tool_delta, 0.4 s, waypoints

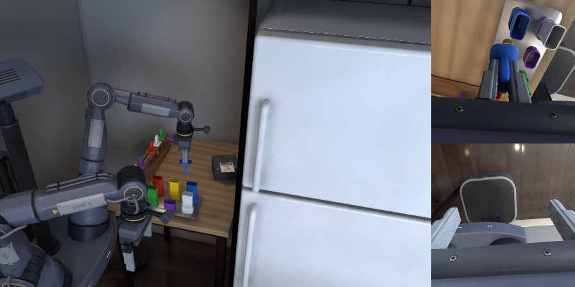R -182 783 685, 0 100 0, -21 0 -98, 110. L -101 897 1271, -1 100 1, -3 1 -100, 11. Base. Camera 1114, 2 54 84, 100 -3 0

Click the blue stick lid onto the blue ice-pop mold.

R500500500500500500500 L529528510500501523495 B500500500
